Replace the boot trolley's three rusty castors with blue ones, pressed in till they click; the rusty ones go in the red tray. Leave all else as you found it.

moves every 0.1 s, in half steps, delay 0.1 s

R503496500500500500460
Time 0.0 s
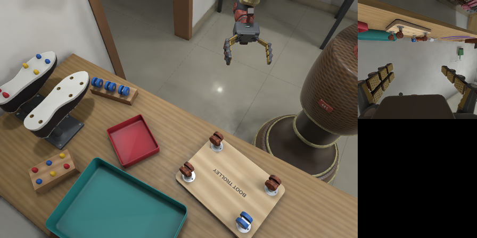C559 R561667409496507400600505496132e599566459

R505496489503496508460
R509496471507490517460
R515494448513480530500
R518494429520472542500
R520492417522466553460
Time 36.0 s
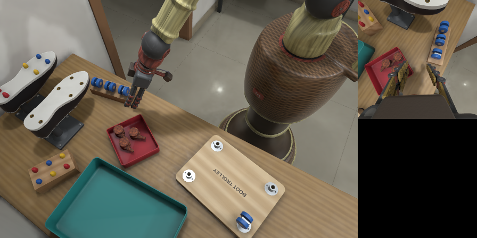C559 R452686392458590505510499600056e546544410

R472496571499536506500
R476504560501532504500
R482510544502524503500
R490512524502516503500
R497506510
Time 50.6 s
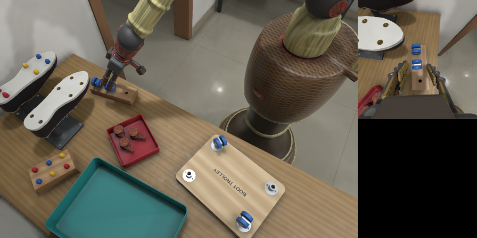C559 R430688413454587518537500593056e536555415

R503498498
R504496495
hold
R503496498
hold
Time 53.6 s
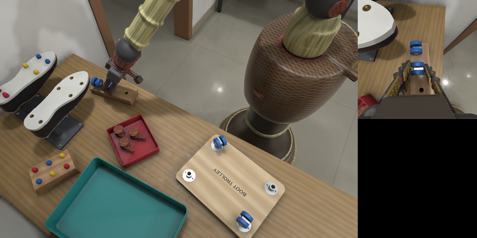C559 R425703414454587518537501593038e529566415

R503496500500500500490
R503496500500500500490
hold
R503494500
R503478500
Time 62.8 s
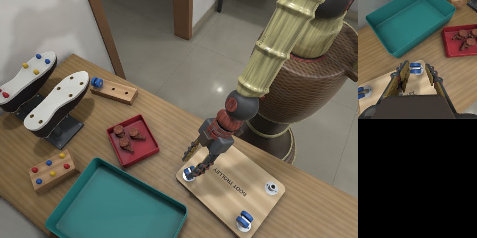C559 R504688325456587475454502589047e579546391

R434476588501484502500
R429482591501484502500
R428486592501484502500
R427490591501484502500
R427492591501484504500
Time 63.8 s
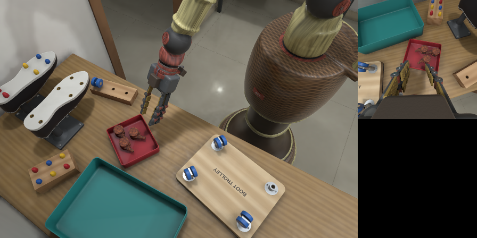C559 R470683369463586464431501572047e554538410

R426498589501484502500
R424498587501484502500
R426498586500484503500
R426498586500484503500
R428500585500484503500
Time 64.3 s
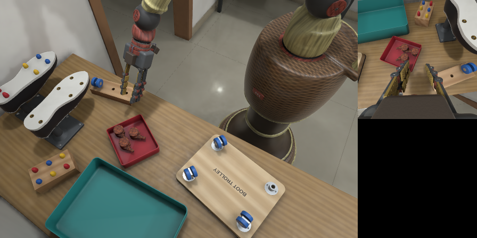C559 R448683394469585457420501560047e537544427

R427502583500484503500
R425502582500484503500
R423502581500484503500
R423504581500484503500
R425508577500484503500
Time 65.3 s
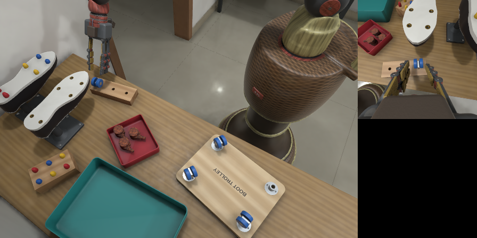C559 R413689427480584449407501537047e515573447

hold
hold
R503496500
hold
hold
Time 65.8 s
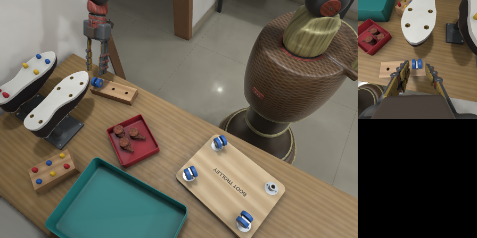C559 R412689427480584449407500537047e514575448

R503496498
hold
hold
R503496498
hold
R503498498
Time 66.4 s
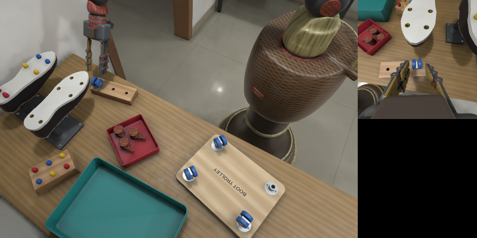C559 R412689427480584449407500537047e514575447

R500510490
R499526481500498500500
R497542475
R497548478
R499542484
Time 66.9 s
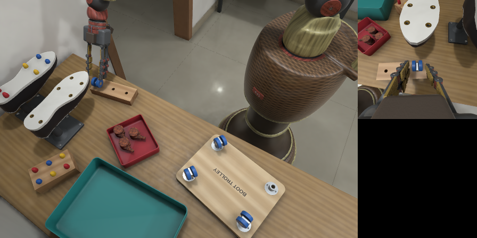C559 R411696423481584449407500536047e511581445

R500528490
R501510494
hold
hold
hold
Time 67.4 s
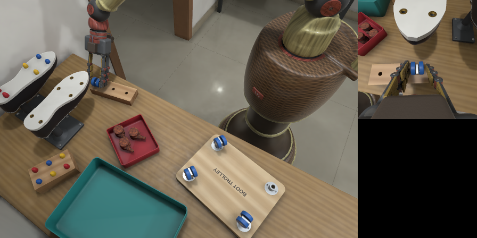C559 R410702421480584449407500536047e510584445

hold
hold
hold
R504494499
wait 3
R504496499500500500460
R504496499500500500460
R503496500500500500460
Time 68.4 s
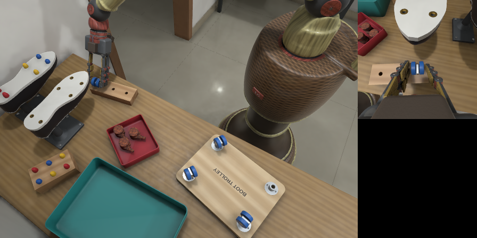C559 R411702421480584449407500536047e510584445

hold
hold
R504496499500500500460
R504496499500500500461
hold
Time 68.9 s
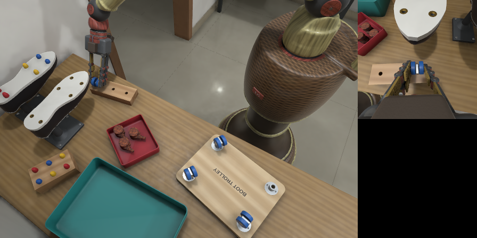C559 R410702421481584449407500536035e510584445

hold
hold
R504492499
R503478500
R503458500
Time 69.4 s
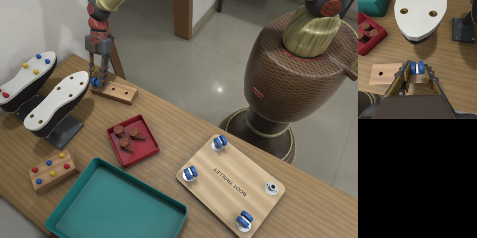C559 R411701421481584449407501536034e510583445

R505446507
R509444513
R515452528
R522460541
R539468531500498500500
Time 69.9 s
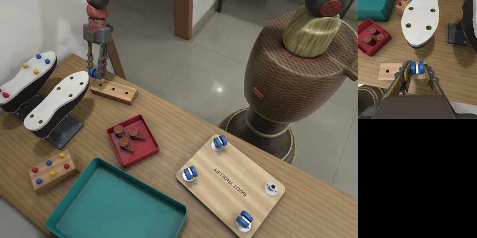C559 R412690426480584449407500536034e513576446

R559472507
R582472477500498500500
R598472455
R603474442
R601476439499496498500
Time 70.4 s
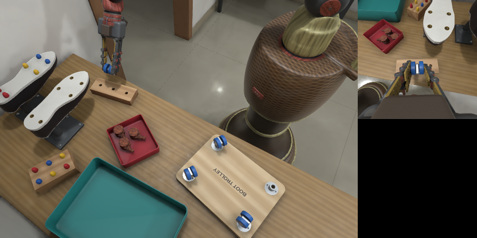C559 R433684421480584449407499536034e525556444

R599478435
R598482434499496498500
R597482432
R598482431499496498500
R597482429
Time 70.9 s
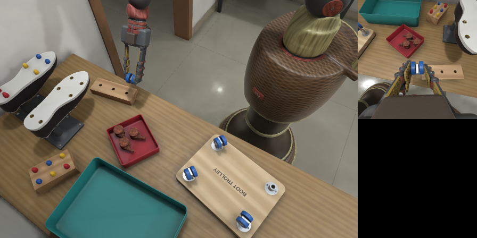C559 R455680406481583448406500534034e536544437

R597482429497496500500
R594484429
R596486428
R595486426
R595488426499496498500
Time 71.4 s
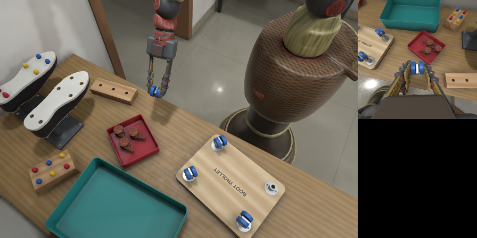C559 R482677385482583447405500532034e553532426

R595486426
R595488426497496500500
R595488426
R593492427
R593492427
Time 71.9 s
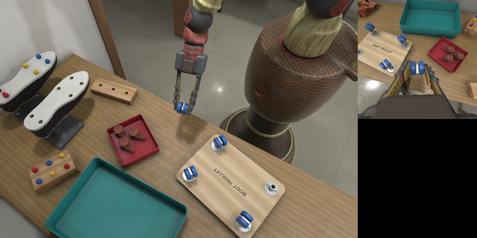C559 R506675366483583446405500530034e567527417

R595492426497496500500
R594492425
R592496426497496500500
R592496426
R593498427
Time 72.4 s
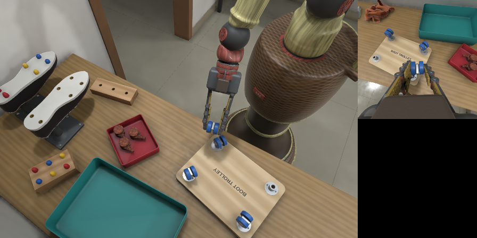C559 R529675346483582446404499528034e582525410

R592498426497496500500
R592502426
R590504427
R590508427497496500500
R589512425
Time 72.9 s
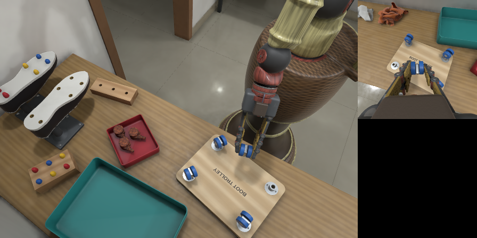C559 R553676326484582445404499527034e595529405

R589518425
R585528430496498498500
R577540439496496498500
R553544458
R527540476
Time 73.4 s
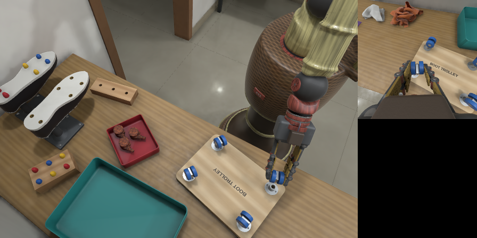C559 R572686310485582444403500525034e603541401

R509524491
hold
R500496503
hold
hold
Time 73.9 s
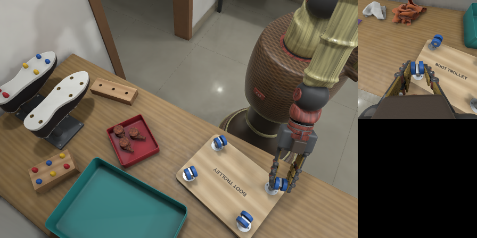C559 R573689308486581443403500524034e603544399

hold
R498496501
R497496502
hold
hold
hold
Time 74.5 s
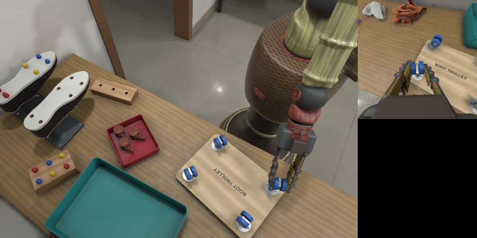C559 R573689308486581443403500524034e602544399

R503504505
R503512505
R503516505
R501514504498500501500
R501516504
R501516504
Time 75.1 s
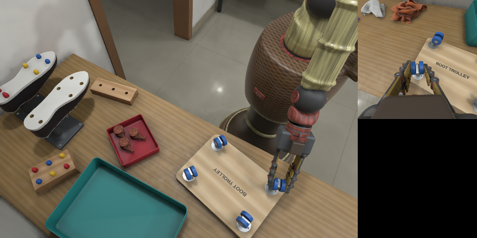C559 R573693309486581443403500525034e602547398

R501508502
hold
hold
hold
R500508503
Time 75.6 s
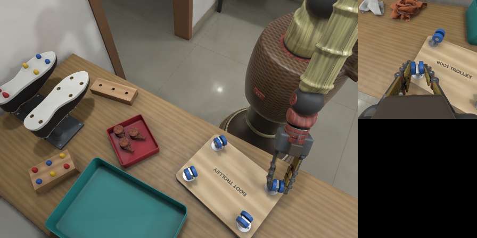C559 R573696309486581443403500525034e602549397

R501522504
R501534509
R504532512
R505530514
R503530515
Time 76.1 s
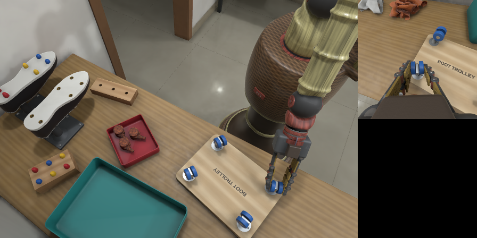C559 R573699309485580442403500525034e601552395

hold
hold
R501510509
R501492504
R501488504
hold
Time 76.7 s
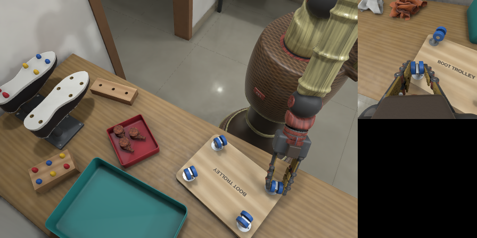C559 R573699309485581443403500524034e602552396

R501490504
R501490502
R501490502
hold
hold
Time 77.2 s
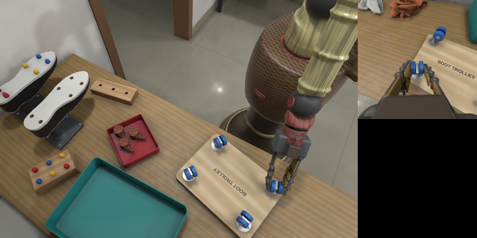C559 R573699309486581443403500524034e602551396

R502496503
hold
hold
R500494503
R501496502500500500500
hold
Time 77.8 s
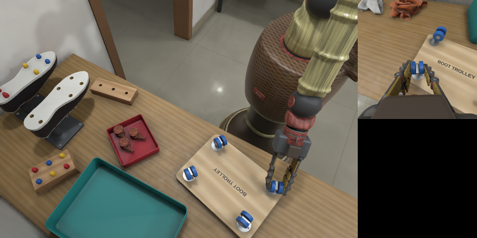C559 R573699309485581443403500525034e602552396

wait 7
R501496502500500500522
hold
hold
hold
hold
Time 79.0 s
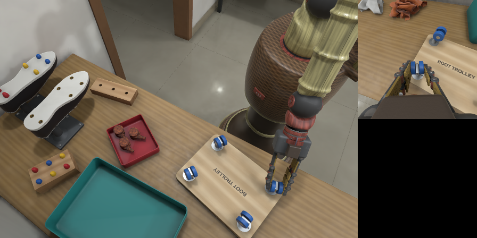C559 R573699308485581443403500525036e602552396

hold
hold
hold
R500490507
R501470512
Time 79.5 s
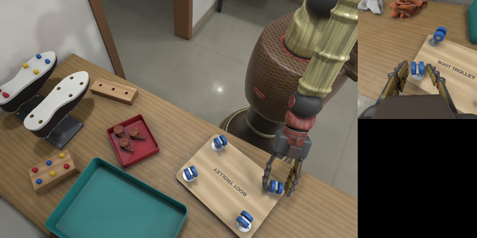C559 R573699308485581443403500525056e602552396

R503446515
R505424518
R505416521
R504412517
R502422510
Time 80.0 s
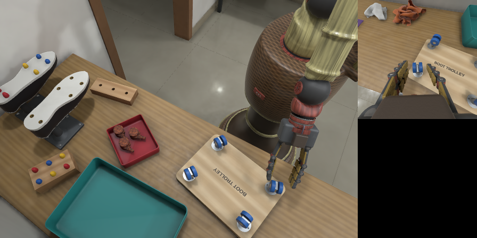C559 R574683312485580443403500525056e605538406

R502440506
R501464504
R501482502
hold
hold
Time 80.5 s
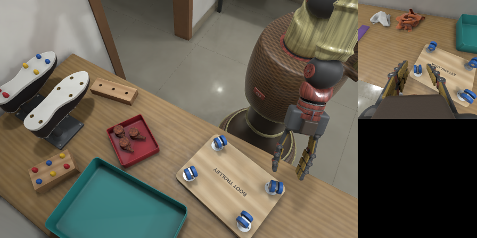C559 R575672313485581443403500525056e606531409

R501496504
hold
hold
hold
hold
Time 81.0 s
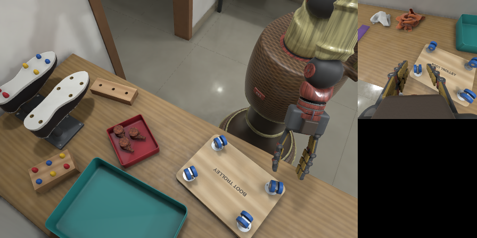C559 R575672313485581443403500525056e606531409

hold
hold
hold
hold
hold
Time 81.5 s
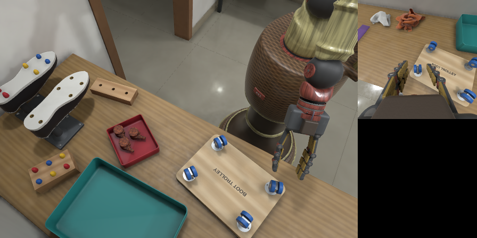C559 R575672313485581443403500525056e606531409

done
